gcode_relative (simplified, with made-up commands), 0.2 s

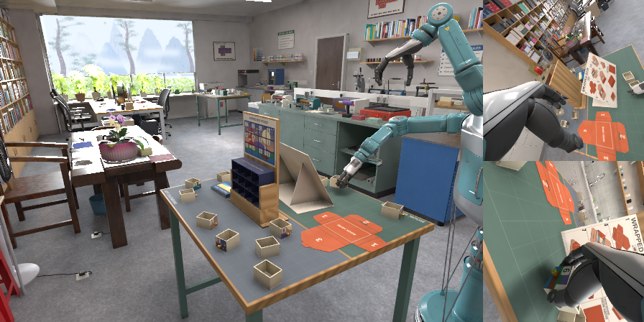R 626 -136 51, 35 -24 -91, 57 82 0, 48, tips 15 15 124, 22 78 125, 4 78 125. L 532 184 559, 2 4 -100, -98 19 -1, 71, tips 15 -4 125, 21 -90 126, 4 -90 125. Base. Camera 834 1338 628, 20 -93 -30, -98 -20 -3

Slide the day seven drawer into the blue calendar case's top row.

T1 G91 G1 X-11.4 Y-0.2 Z23.6 A0.0 B0.0 C0.0 S33.5
T2 G91 G1 X-12.9 Y-6.3 Z-43.1 A2.3 B-0.3 C-10.6 S71.6
